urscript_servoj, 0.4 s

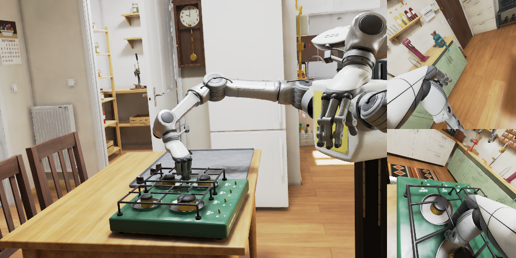R joints 94 46 -112 68 -25 59 91, 667 -110 90, -3 -6 -100, -19 98 -5, 4, tips 16 35 134, 17 62 137, 7 48 70, -11 45 63. L joints 40 129 -32 121 95 -61 58, 472 569 352, 0 -1 -100, -85 -53 0, 104, tips 9 10 133, 25 -112 135, 6 -113 135, -11 -113 131. Torso joints 589. Base. Camera 960 1299 539, -23 -96 -18, -97 25 -8
servoj([1.6489, 0.8088, -1.9595, 1.1860, -0.4286, 1.0341, 1.5969]) # right
rq_move(244) # right
set_thumb([0.016, 0.035, 0.134]) # right
set_index([0.017, 0.062, 0.137]) # right
set_middle([0.007, 0.048, 0.070]) # right
set_ring([-0.011, 0.045, 0.063]) # right
servoj([0.6933, 2.2592, -0.5582, 2.1151, 1.6622, -1.0716, 1.0185]) # left
rq_move(0) # left
set_thumb([0.009, 0.010, 0.133]) # left
set_index([0.025, -0.112, 0.135]) # left
set_middle([0.006, -0.113, 0.135]) # left
set_ring([-0.011, -0.113, 0.131]) # left
set_torso([0.589])
set_base([0.000, 0.000, 0.0000])

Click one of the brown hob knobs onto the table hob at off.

servoj([1.6695, 0.8208, -1.9563, 1.1941, -0.4283, 1.0501, 1.6092]) # right
rq_move(196) # right
set_thumb([0.014, 0.021, 0.134]) # right
set_index([0.016, 0.077, 0.135]) # right
set_middle([0.007, 0.045, 0.078]) # right
set_ring([-0.011, 0.043, 0.071]) # right
servoj([0.6938, 2.2598, -0.5591, 2.1153, 1.6625, -1.0709, 1.0182]) # left
